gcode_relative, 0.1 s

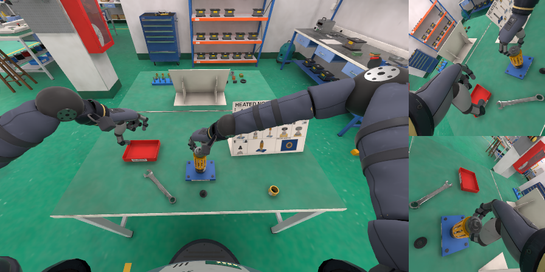R 497 20 180, 0 0 -100, 56 83 0, 39, tips 13 20 124, 24 74 125, 6 74 125, -10 42 56, -22 42 51. L 466 239 309, 0 0 -100, -87 49 0, 38, tips 15 -10 114, 15 -83 115, 7 -44 74, -10 -40 66, -21 -39 60. Base. Head 0 48. Camera 129 0 684, 67 0 -74, 0 -100 0

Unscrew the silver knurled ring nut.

T1 G91 G1 X0.0 Y0.0 Z0.0 A0.2 B0.0 C3.8 S24.0
T1 M100 (thumb) 0.8 -1.8 0.1
T2 G91 G1 X0.0 Y0.0 Z0.0 A0.0 B0.0 C0.0 S38.4
